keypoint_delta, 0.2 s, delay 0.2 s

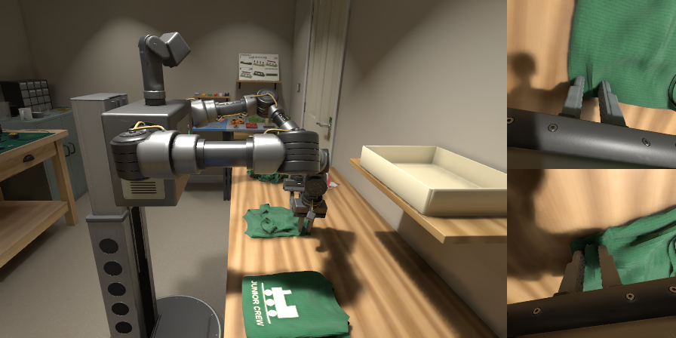R 197 545 878, -6 97 22, -100 -5 -5, 20. L 188 544 1032, -3 97 -23, -100 -5 -5, 21. Base. Camera 566, 1 34 94, 100 -2 0

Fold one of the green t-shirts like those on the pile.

R499505500494500500507501500 L499504499507501502493500502 B500500500
